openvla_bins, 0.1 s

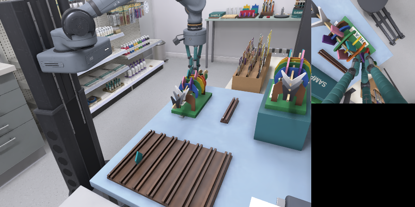R 186 -152 1033, 8 86 50, -85 -20 48, 15. Base. Camera 1342, -9 -86 -49

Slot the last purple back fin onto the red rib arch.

128 128 128 128 128 128 52 128 128 128
